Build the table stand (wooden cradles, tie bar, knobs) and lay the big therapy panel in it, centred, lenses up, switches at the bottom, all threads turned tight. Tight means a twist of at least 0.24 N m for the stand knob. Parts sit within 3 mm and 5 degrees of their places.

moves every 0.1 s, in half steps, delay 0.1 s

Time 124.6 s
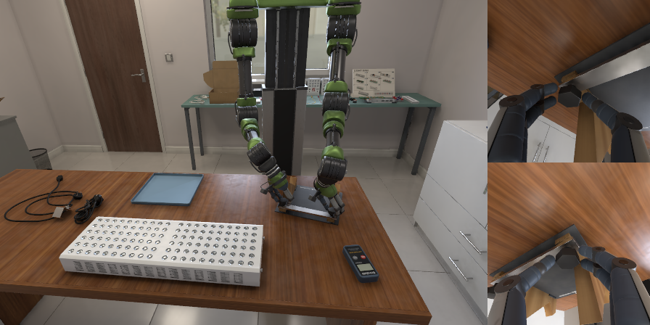C527 R535662482521595522428499570039t500470645i512525646m488526647e500596567 L582662463534594504447516583038t500529645i512474646m488473647e592572524

R508494499500362498500t500503500 L504496499502358500500
R506494501500362498500t500503500 L506496501500358500500
R507496503500362500500 L506498501500358502500
R507496503500362500500 L507498503500358502500
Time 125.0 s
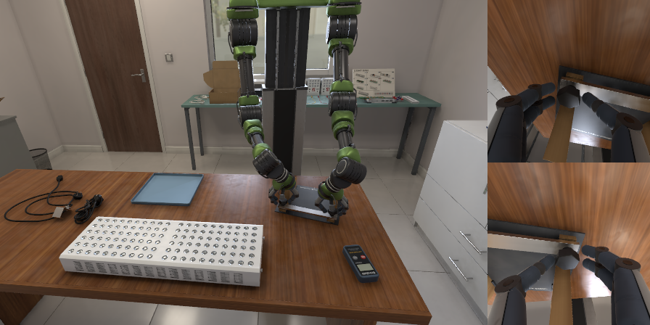C527 R535662482500595530400499502040t500470645i512528646m488528647e504590549 L582662463522594527404516523040t500529645i512472646m488472647e599573523

R507496505502370500500 L507498503500366502500
R507496503502404500500 L503496504500402500500
R503496504 L501496504500444500500
hold
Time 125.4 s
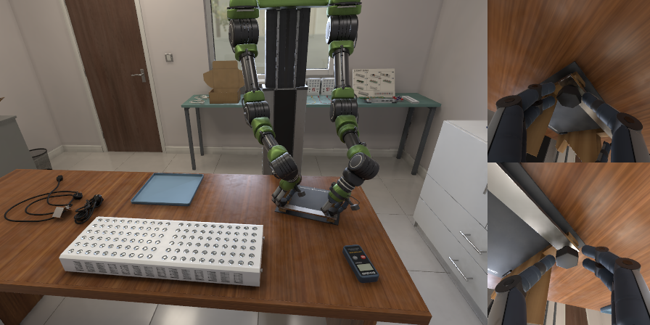C527 R536662482479595522426499433040t500471645i512528646m488528647e512582537 L582662463497594535415516449040t500529645i512472646m488472647e605584537

hold
hold
hold
Rt500504500i500495500m500494500 L500500502t500496500i500505500m500506499
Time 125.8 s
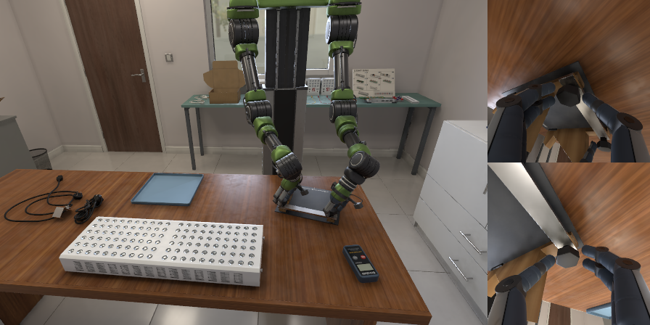C527 R536662482478595522429500429040t500471645i512528646m488528647e512582537 L582662463495594535418516445040t500529645i512472646m488472647e605584537

R500498502500502500500 L500502502498504500500
R500500502500508500500t500504500m500494500 L500500502498508500500t500496500
R498500502500518500500t500499500i500495500m500494500 L498500502500518500500t500496500i500504500m500505500
R496498501500546500500i500495500m500494500 L496498503500546500500t500501500i500504500
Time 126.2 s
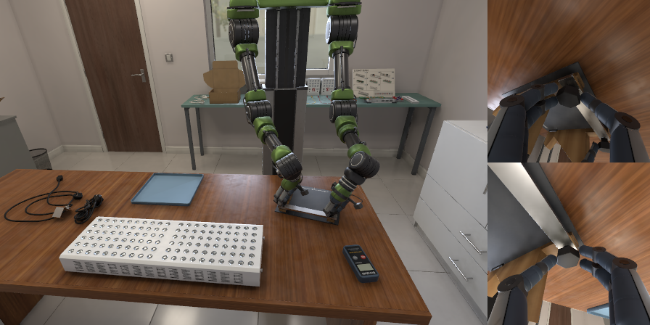C527 R536662482478595522428500431032t500474645i512523646m488522647e512582537 L582662463495594534417515446032t500526645i512476646m488477646e605584537

R494498501500580500500m500494500 L494500503500580500500i500504500m500504500
R494500501500612500500i500501500m500494500 L494498503500614500500i500504500m500499500
R492500503500632498500t500505499i500497499m500496498 L492498503500634500500i500504500
R495498505500644498500t500510498i500494498m500493497 L493494505500646500500i500504500
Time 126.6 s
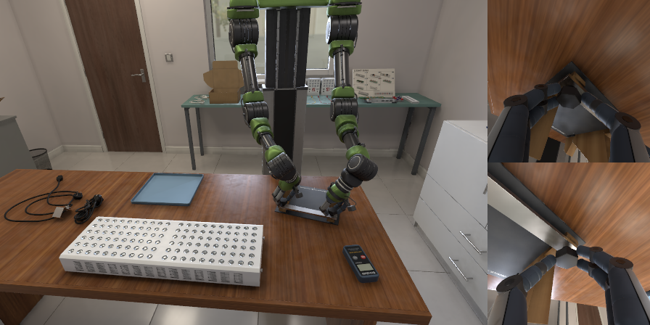C527 R535662482486595528409499459030t500472645i512520647m488518648e508585540 L582663463508594534404516478031t500528645i512480646m488480647e603579530

R495498505500648498500t500514496i500490497m500490496 L493494507500650502500t500498500i500501500m500503500
R495498505500650498500m500489496 L493494509500652502500t500493498i500505498m500507498
R497498507498650498500i500491497m500488496 L494496511500652502500t500489497i500509497m500510497
R497496507498650500500 L498496512502652500500t500492498i500506498m500506498
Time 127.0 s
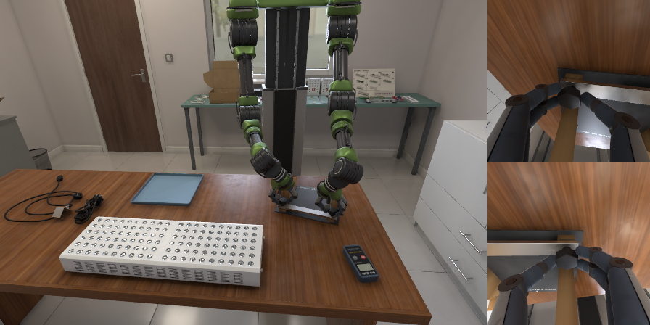C527 R535662482513595528411499545026t500475645i512518646m488518647e501594562 L582663463531594514423516562027t500526645i512482646m488480646e594571522

R499496506498642498500 L500496512502644500500t500492498i500506498m500507498
R500496502498604498500 L499494510502604500500
R500496500 L501496508502560500500t500492498i500506498
Lt500491498i500508498m500509498
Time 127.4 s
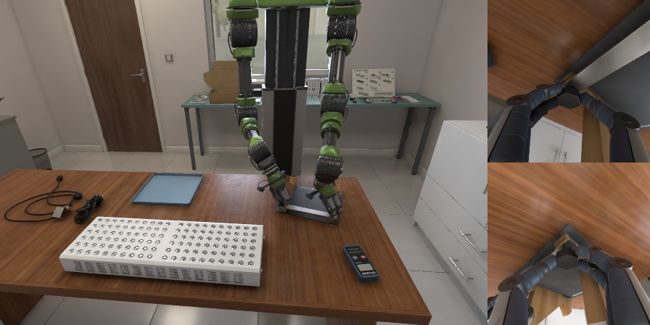C527 R535662483528595512462499592026t500475645i512518646m488518647e499597578 L581663464532594491483515597026t500524645i512482646m488480647e590577530

R502496498498508500500 Lt500490498i500510497m500511497
R502496498498502500500 Lt500490497m500511496
hold
hold
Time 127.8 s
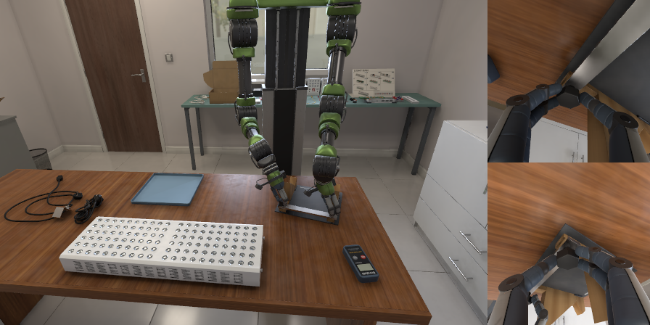C527 R535662483529595510468500595026t500476645i512518646m488519647e499597579 L581663464532594489490515598026t500524645i512482647m488480647e590577530

Rt500505499i500496499m500493498 L502496502500496500500t500495498i500505498m500506498
R500496498500494500500t500501500i500499500m500499500 L502498502498492500500t500501500i500501500m500500501
R502496498500482500500t500498500i500501500m500501500 L502498502498482500500t500502500i500499500m500499500
R502498498500466500500t500497500i500502500m500502500 L500498500498464500500t500503500i500497500m500497500
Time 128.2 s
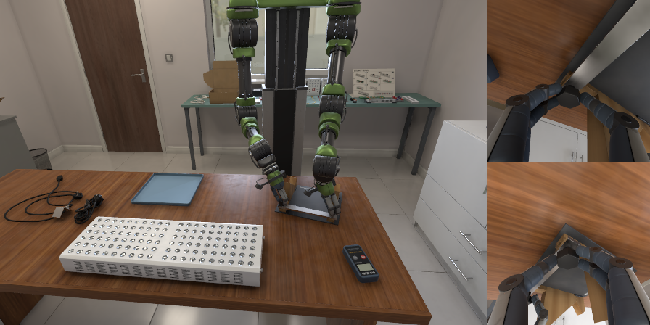C527 R535662482529595511465500594028t500475645i512520646m488521648e499597578 L581663464532594490487515598029t500525645i512481647m488479647e590577530

R504500497500432500500t500496500i500503500m500503500 L502498498500432500500t500503500i500496499m500496499
R504500497500400500500i500504500m500503500 L501498496500398500500t500504500i500492499m500493499
R505498495500376500500t500499500i500506500m500507499 L503498495500374500500t500501501i500491500m500495500
R505496495500366498500m500505499 L501498496500362500500
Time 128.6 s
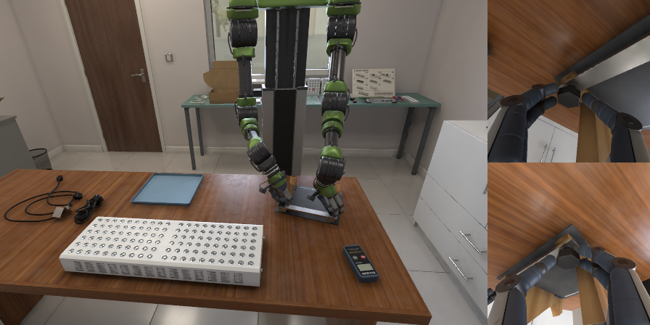C527 R535662482521595522428499569036t500471645i512524646m488525647e500596567 L582663464534594505446516582039t500529645i512474646m488473646e592571523

R506496497500364498500 L504498497500360502500t500500501i500498500m500499500
R506494501500362498500i500502500 L504496497500360502500
R506494501500362498500 L506496499500360502500i500501500
R508494503500362500500 L506496501500360500500
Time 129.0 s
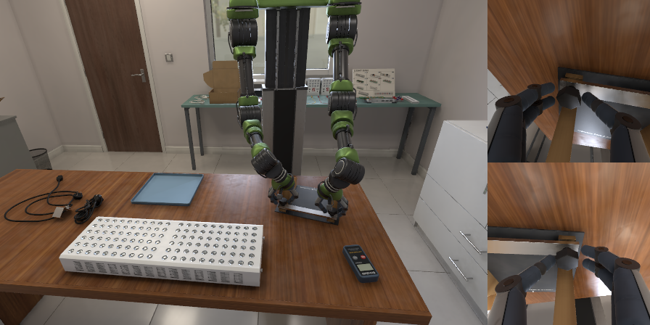C527 R535662482500595530400499501039t500472645i512527646m488528647e504590549 L582663463522594527404516521040t500529646i512471646m488472647e599573523

R507496503500362500500 L507498503500360500500
R507498505502370500500 L505498503500368500500
R505496505502406500500t500500501 L503496504500404502500
R503496504502446500500 L500496502500444502500
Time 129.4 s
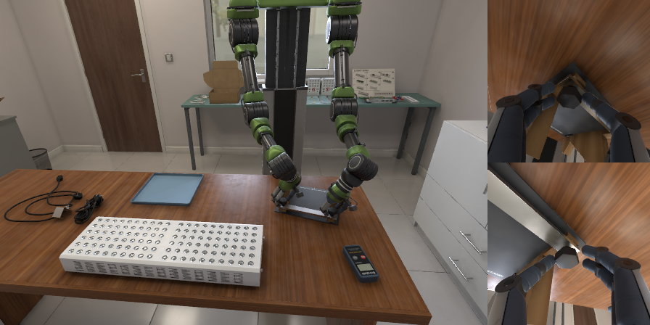C527 R536662482481595524419499441039t500471645i512527646m488528647e510584540 L582663463501594535411516458040t500529646i512472646m488472647e604581532

hold
hold
hold
hold
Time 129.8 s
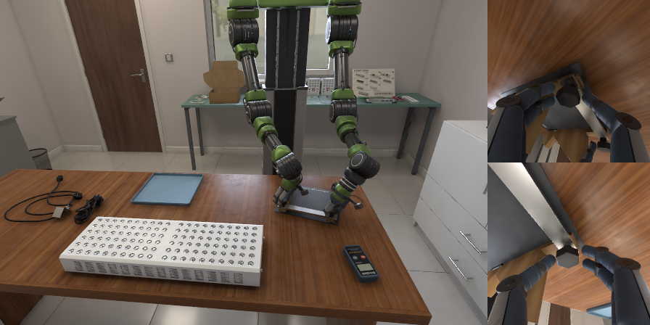C527 R536662482478595522429500429040t500471646i512527646m488528647e512582537 L582662463494594535418516444040t500529646i512472646m488472647e605584537

Rt500506499i500496500m500495500 Lt500494499i500505500m500505500
R500498502500504500500 L501500504498504500500
R500500502500508500500t500506500i500496500m500495500 L499500504498508500500t500494500m500505500
R498500502500518500500t500499500i500496500m500495500 L499500504500518500500t500501500i500505500m500505500
